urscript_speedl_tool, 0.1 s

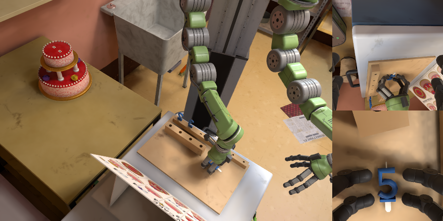R 300 982 524, 0 100 0, 76 0 66, 36, tips 18 -26 131, 18 26 131, -18 26 131, -18 -26 131. L 567 875 443, -58 81 6, -43 -25 -87, 126, tips 19 74 146, 18 -74 146, -18 -74 146, -18 74 146. Base. Camera 990, 7 77 64, 100 -10 0

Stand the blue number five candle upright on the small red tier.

speedl(in_tool([0.000, 0.000, 0.000, 0.00, 0.00, 0.00]), a=5) # right
rq_move(200) # right
set_thumb([0.000, 0.010, 0.000]) # right
set_index([0.000, -0.012, 0.000]) # right
set_middle([0.000, -0.012, 0.000]) # right
set_ring([0.000, 0.012, 0.000]) # right
speedl(in_tool([0.000, 0.000, 0.000, 0.00, 0.00, 0.00]), a=5) # left
rq_move(0) # left
set_thumb([0.000, 0.000, 0.000]) # left
set_index([0.000, 0.000, 0.000]) # left
set_middle([0.000, 0.000, 0.000]) # left
set_ring([0.000, 0.000, 0.000]) # left
set_base([0.000, 0.000, 0.00])
